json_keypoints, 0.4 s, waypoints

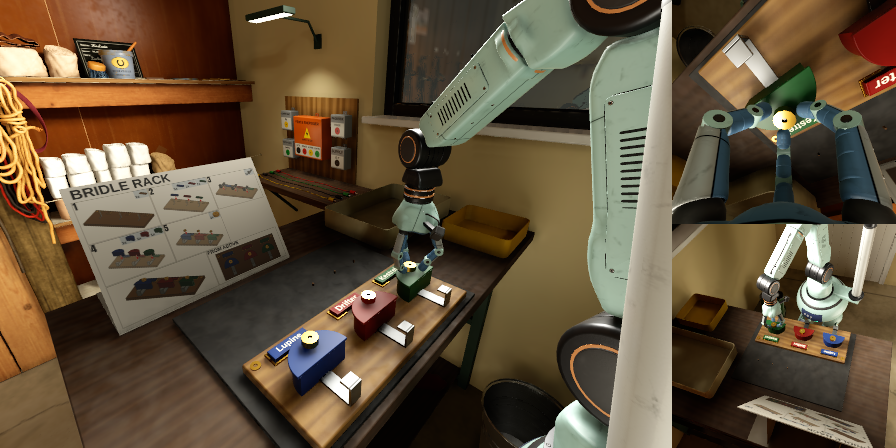R 345 -61 90, 0 0 -100, 80 61 0, 34, tips 0 -25 146, 22 13 146, -22 12 147. Base. Camera -48 410 446, 75 -52 -41, -56 -83 0
{"arm": {"points": [345.3, -60.9, 210.2, 323.9, -77.4, 90.2, 366.6, -44.8, 90.2], "thumb": [0.0, -24.6, 146.3], "index": [21.8, 12.7, 146.4], "middle": [-21.7, 11.9, 146.5]}, "base": [0.0, 0.0, 0.000]}

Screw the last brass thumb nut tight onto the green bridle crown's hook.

{"arm": {"points": [345.9, -61.9, 210.3, 345.5, -88.9, 90.3, 346.4, -35.1, 90.3], "thumb": [0.0, -24.7, 146.2], "index": [21.8, 12.8, 146.3], "middle": [-21.8, 12.0, 146.5]}, "base": [0.0, 0.1, 0.000]}
